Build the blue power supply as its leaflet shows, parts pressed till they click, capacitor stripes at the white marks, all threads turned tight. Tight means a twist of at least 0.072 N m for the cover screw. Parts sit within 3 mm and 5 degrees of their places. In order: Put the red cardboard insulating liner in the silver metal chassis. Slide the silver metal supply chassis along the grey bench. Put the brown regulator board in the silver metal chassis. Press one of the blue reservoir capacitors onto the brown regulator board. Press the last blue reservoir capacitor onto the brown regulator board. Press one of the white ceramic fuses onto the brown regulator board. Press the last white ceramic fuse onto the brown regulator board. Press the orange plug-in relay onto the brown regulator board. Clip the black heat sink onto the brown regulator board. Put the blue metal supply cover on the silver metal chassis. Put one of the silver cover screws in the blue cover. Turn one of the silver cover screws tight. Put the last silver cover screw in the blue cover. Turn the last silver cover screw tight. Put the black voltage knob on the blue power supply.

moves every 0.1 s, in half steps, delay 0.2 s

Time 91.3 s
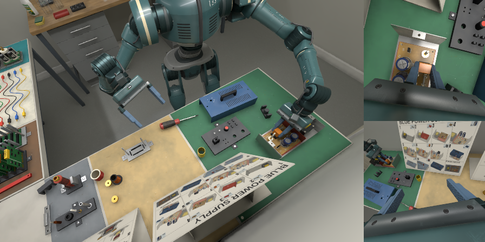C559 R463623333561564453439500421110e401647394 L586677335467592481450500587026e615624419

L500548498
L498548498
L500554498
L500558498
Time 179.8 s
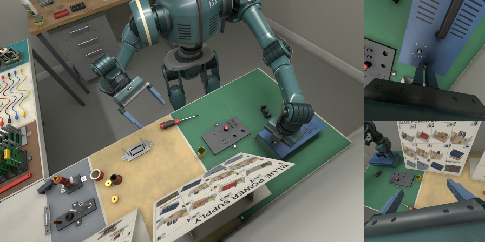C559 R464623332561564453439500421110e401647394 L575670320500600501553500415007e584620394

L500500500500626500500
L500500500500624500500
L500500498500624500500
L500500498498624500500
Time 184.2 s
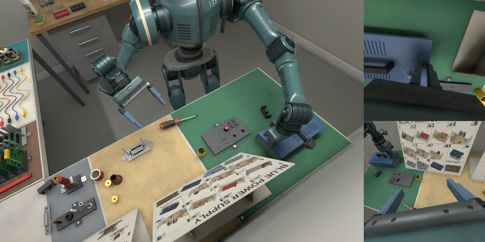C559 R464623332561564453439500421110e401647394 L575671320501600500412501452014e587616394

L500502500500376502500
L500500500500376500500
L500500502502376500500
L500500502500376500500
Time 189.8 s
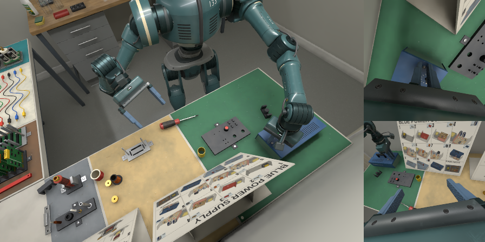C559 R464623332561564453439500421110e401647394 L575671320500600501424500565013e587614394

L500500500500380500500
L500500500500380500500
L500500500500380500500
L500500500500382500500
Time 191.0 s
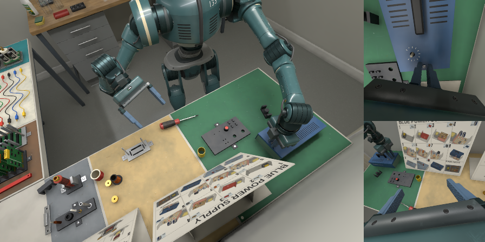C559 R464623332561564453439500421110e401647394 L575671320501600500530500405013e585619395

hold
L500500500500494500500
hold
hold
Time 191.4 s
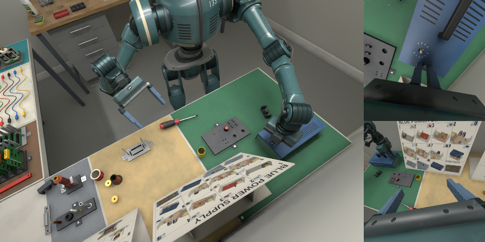C559 R464623332561564453439500421110e401647394 L575671320500600500567500426013e584620395

L502500500500516500486
L502500500500538500500
L500500500500572500500
L500500500500602500500
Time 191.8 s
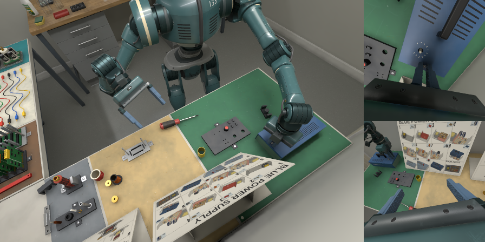C559 R464623332561564453439500421110e401647394 L575671320500600500562500422008e584620395

L500500500500620500500
L500500500500622498500e502498500
L500500500498622500500
L500500498500622500500
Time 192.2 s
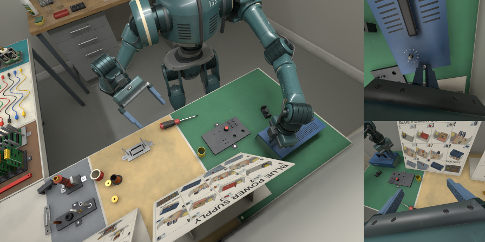C559 R463623333561564453439500421110e401647394 L575671321500600501494501400007e585618394

L500500498500624500500
L500500498498624500500
L500500498498624500500
L500500496500624500500
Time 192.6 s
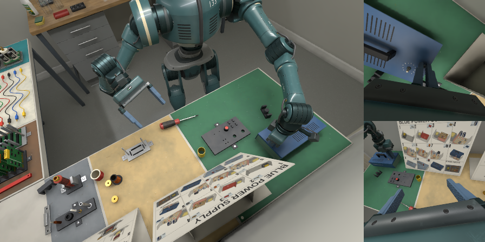C559 R464623333561564453439500421110e401647394 L575671321501600501420501440007e586617394

L500500496500622500500
L498500496498622500500
L498500496498622500500
L498500496498624500500
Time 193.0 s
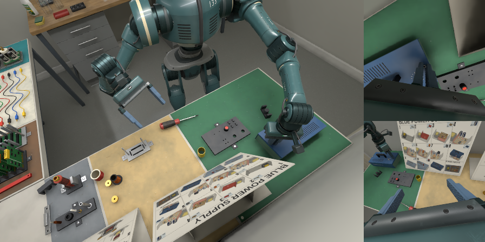C559 R464623333561564453439500421110e401647394 L576671321501600501403500524007e587615394

L496500496500622500500
L496500498500622500500
L496500498500622500500e498500500
L496500498500624502500
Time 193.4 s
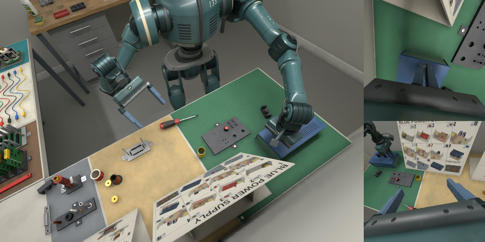C559 R464623333561564453439500421110e401647394 L576671321501600501456499590007e588614394

L496500498500624502500
L498500498498624500500
L500500498498624500500
L500500498498618500500
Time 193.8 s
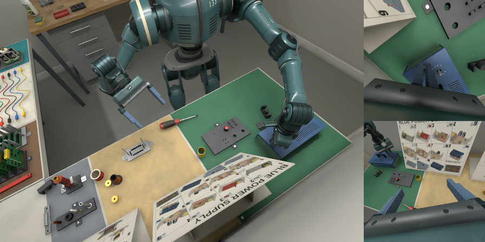C559 R464623333561564453439500421110e401647394 L575671321500600501542499591008e588613394

L500500498500594500500
L498500498500564500500
L498500498500532500500
hold
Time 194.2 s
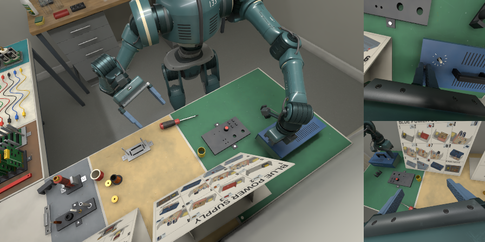C559 R464623332561564453439500421110e401647394 L576671321500600501590499544007e589612394

L498500498500504500500
hold
hold
L498500500498500500525
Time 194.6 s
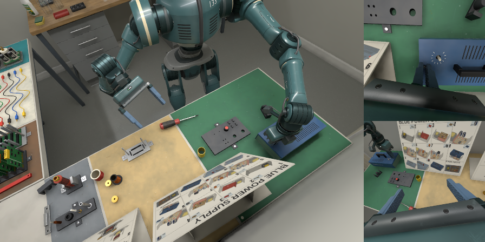C559 R464623333561564453439500421110e401647394 L576671320501600501595499530007e588612394

hold
L500500500
hold
hold
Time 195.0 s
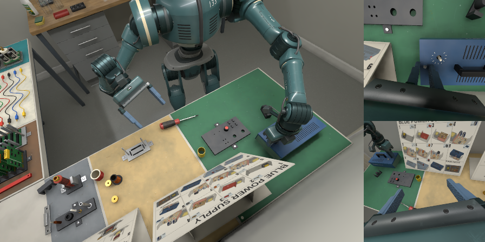C559 R463623332561564453439500421110e401647394 L575671320501600500596499529027e589612394

hold
L500496500
L498468502500496502500
L490444508502488502500
L472458520506460506500
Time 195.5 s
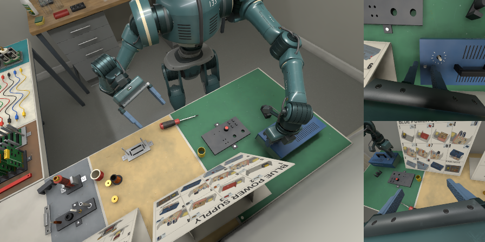C559 R464623332561564453439500421110e401647394 L575670320501600500595499530032e589612394

L452494532510430510500
L442516538512414514500e512536514
L440520538512414514500e512542516
L438520538512414514500e512542518
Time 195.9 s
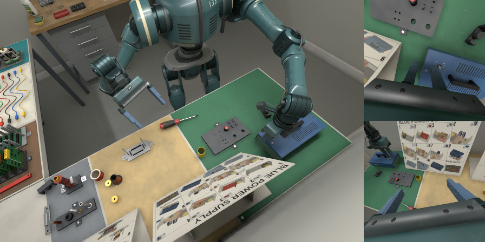C559 R463623332561564453439500421110e401647394 L570664324496600503584501555032e591610395

L440520538512412512500
L440520536506412514500
L440520532502414516500
L442518532498414516500
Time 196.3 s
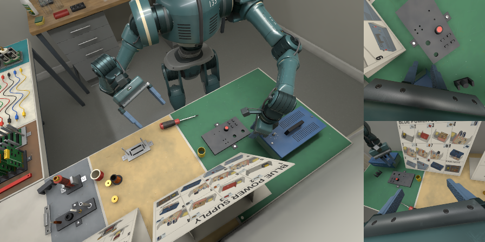C559 R464623332561564453439500421110e401647394 L555668333483598504528501596032e594619399

L442518530496412516500
L442520530494412518500e510558540
L444520528494416518500e500558538
L454524526496428514500
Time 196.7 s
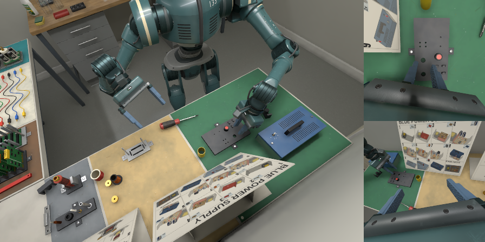C559 R464623332561564453439500421110e401647394 L543672340474596487466503594032e599629407

L464524520498442512500
L480518512498466508500
hold
hold
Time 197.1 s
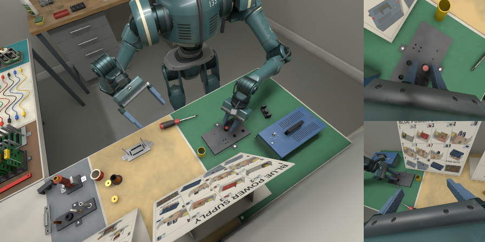C559 R464623332561564453439500421110e401647394 L534677345475593472426500567032e599639413

hold
hold
L502508504502500498500
L502516508504500498500
L502524506
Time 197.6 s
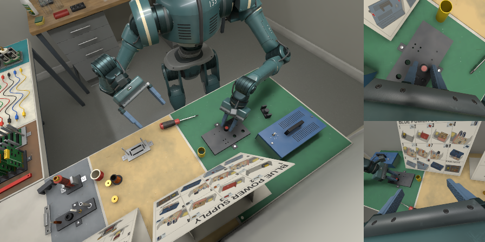C559 R464623332561564453439500421110e401647394 L534677345475592471425500566032e598640414

L502524502
L500516502
L500506502
hold
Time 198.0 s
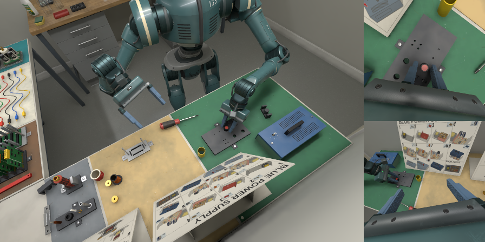C559 R464623332561564453439500421110e401647394 L534681346476593473425500566032e598642415

hold
hold
hold
L498500498
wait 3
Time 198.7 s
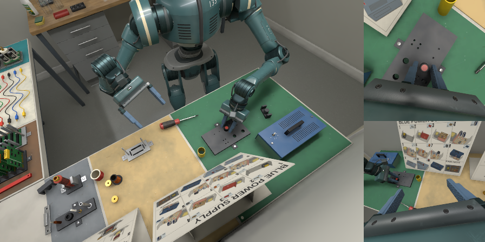C559 R464623332561564453439500421110e401647394 L534682346476593473425500566032e598642415

L500498500500500500467
hold
hold
hold
hold
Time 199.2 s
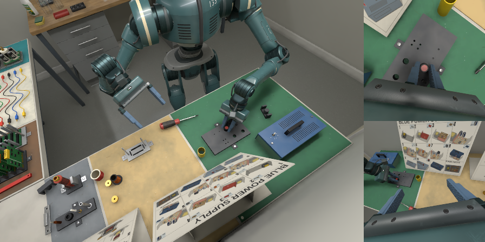C559 R464623332561564453439500421110e401647394 L534681346476593473425500566021e598642415

hold
L500494500
L502464500
L508432496500498500500
L532430488500492498500
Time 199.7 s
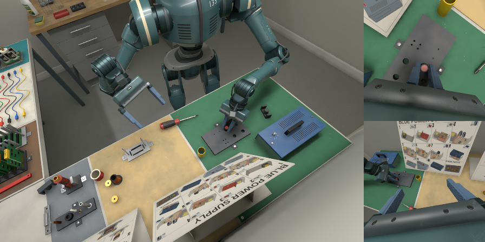C559 R464623332561564453439500421110e401647394 L534681346476593473425500566021e598642415

L560450478500486498500
L584468470500480500500
L596478466500478500500
L600482464500476500500
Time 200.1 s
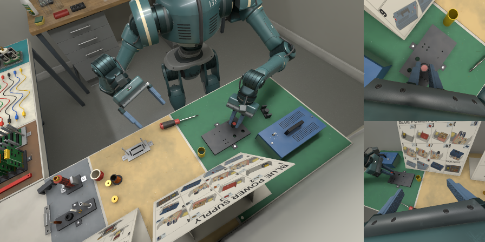C559 R463623332561564453439500421110e401647394 L540669343478593471421501562021e601636413

L600484464498476500500
L598482462498476500500
L598484464500476498500
L582492470500480498500
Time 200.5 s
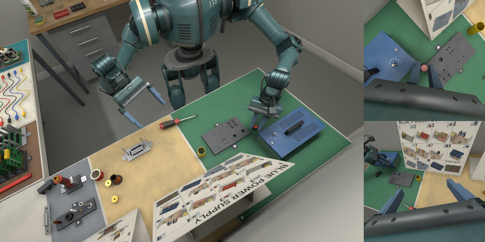C559 R464623332561564453439500421110e401647394 L563664335484593467411501546021e608632416

L564504478498484500500
L534506488498492500500
L512502496
hold
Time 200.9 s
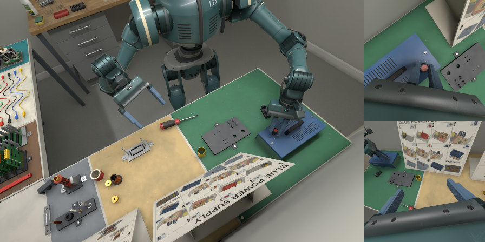C559 R464623332561564453439500421110e401647394 L579664329488593465406501534021e611628417

hold
hold
L498502500502500500500
L496504500
L496506500
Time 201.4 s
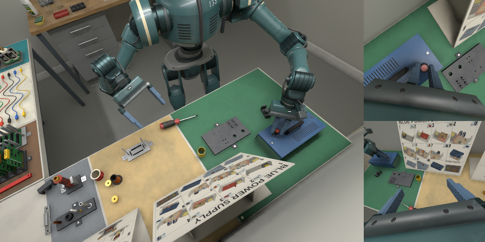C559 R464623332561564453439500421110e401647394 L579663329489593465406501534021e611628417

L498510500
L500512500
L500512500
L500512500
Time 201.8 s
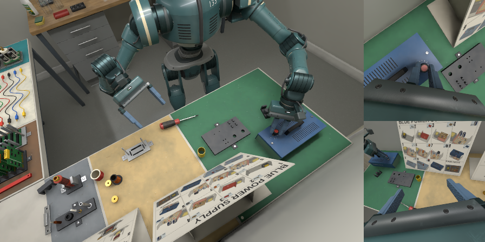C559 R464623332561564453439500421110e401647394 L579664329489593466406501534021e611629417

L498514500
L498512500
L498510500
hold
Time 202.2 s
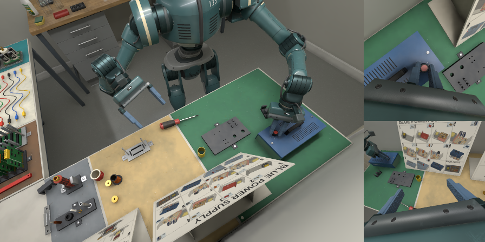C559 R464623332561564453439500421110e401647394 L579667329489593466406501534021e610630417

hold
L498508500
L498512500
L498518500
L500522500
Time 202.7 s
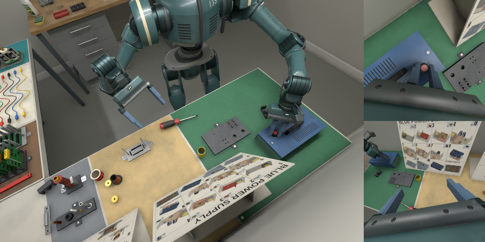C559 R464623333561564453439500421110e401647394 L579668329489593465406501534021e610630417

L500526502
L500530502
L500536502
L498538500
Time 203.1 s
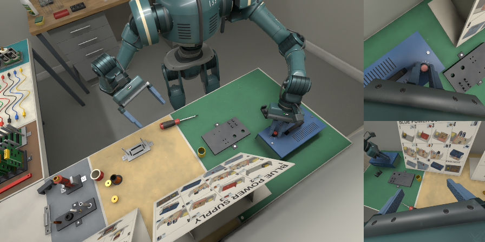C559 R463623333561564453439500421110e401647394 L579668329489593464406502534020e611630418

L498544500
L500548500
L502504496500500500500
L500504498504500500500
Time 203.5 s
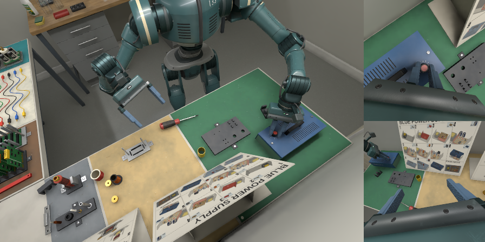C559 R463623333561564453439500421110e401647394 L579668329489592463406502534021e611630418

hold
L500504498502500500500
hold
hold
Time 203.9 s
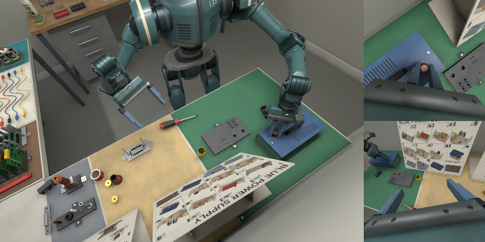C559 R464623333561564453439500421110e401647394 L579668329489593464406501534020e611630418

L500500500500500500500
hold
hold
hold
hold
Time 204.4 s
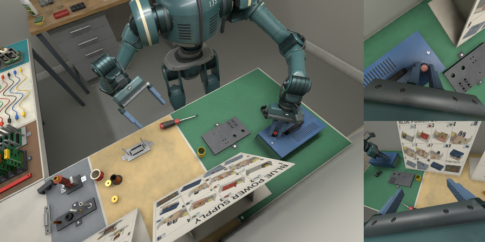C559 R464623332561564453439500421110e401647394 L579668329488593464406501534020e611630418

L500500498500500500510
L500500498500500500508
hold
hold
L500490502504500502500
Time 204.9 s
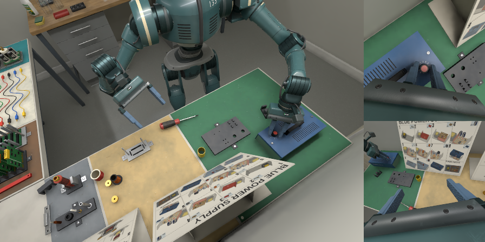C559 R464623332561564453439500421110e401647394 L579668329489593464406502534028e611630418

L498468502
L494444514502498500500
L488428536498494500500
L486420556498488500500
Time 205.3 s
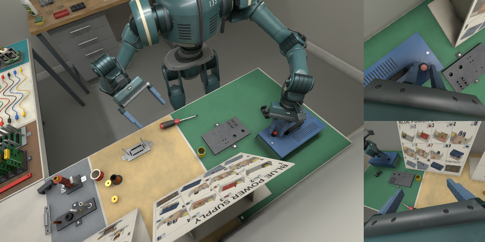C559 R464623332561564453439500421110e401647394 L579666329488593466406500534028e611629417

L484420566498484502500
L482420570498484502500
L480420572496484502500
L482432566496486502500
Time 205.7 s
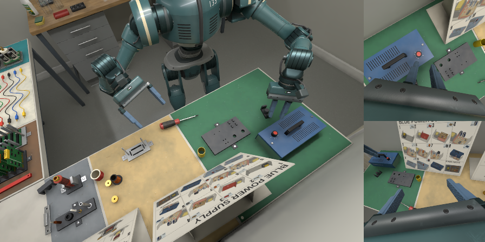C559 R464623332561564453439500421110e401647394 L576647341491592463403500525028e616625420

L486450556498488502500
L490472538500492502500
L494490518e506492504
L500498506500498500500e504492502
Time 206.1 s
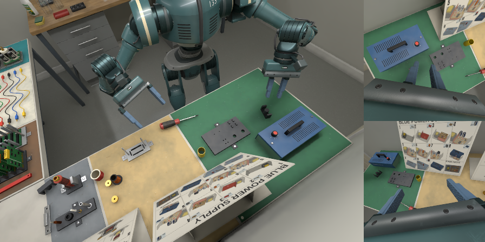C559 R464623333561564453439500421110e401647394 L573634353494591460401500515028e620621424

hold
hold
hold
hold
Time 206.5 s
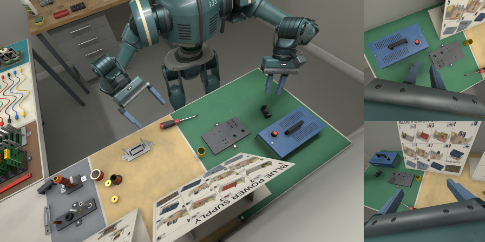C559 R464623332561564453439500421110e401647394 L572634355494591459401500514028e621620425

hold
hold
hold
hold
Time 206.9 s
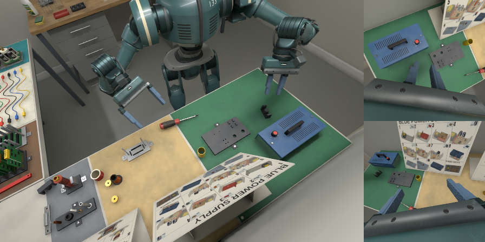C559 R464623332561564453439500421110e401647394 L572634355494591459401500514028e621620425

hold
hold
hold
hold
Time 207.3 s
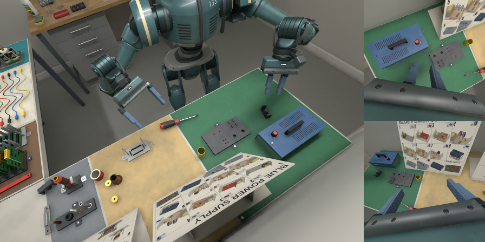C559 R464623332561564453439500421110e401647394 L572634355494591460401500514028e621620425

done
